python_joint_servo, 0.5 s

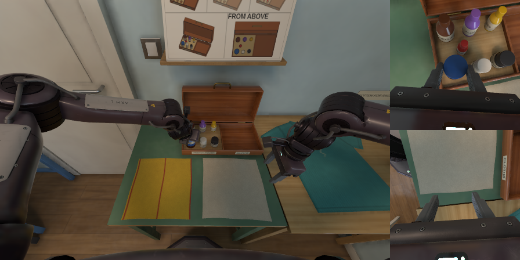R joints 128 72 -132 127 -72 10 55, 374 -270 948, 1 14 -99, 100 -5 0, 64. L joints 99 21 -117 97 -49 -22 147, 573 22 893, 51 -15 -85, -27 -96 0, 44. Torso joints 724. Base. Head 0 48. Camera 135 -1 1434, 67 0 -75, 0 -100 0
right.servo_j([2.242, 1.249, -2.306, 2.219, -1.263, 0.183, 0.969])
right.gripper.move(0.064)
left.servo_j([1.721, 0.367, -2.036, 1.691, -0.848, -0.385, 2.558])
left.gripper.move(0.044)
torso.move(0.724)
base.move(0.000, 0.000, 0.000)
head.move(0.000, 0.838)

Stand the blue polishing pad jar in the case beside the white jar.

left.servo_j([1.710, 0.370, -2.041, 1.698, -0.840, -0.401, 2.556])
left.gripper.move(0.036)
